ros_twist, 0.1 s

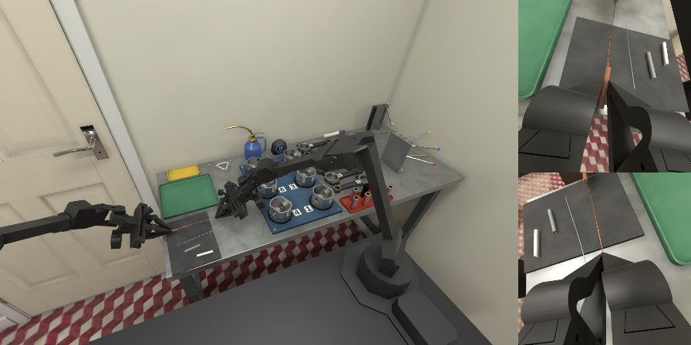R 420 -90 35, 4 68 -73, 100 -5 1, 0. L 422 79 32, -6 -74 -67, -100 8 1, 6. Camera -128 -30 695, 71 -27 -65, -36 -93 0

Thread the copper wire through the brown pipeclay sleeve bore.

right_twist: {linear: {x: 0.001, y: -0.004, z: -0.010}, angular: {x: 0.00, y: 0.00, z: -0.07}}
right_gripper: {position: 0.000}
left_twist: {linear: {x: 0.005, y: -0.005, z: 0.002}, angular: {x: -0.01, y: 0.00, z: 0.03}}
left_gripper: {position: 0.003}
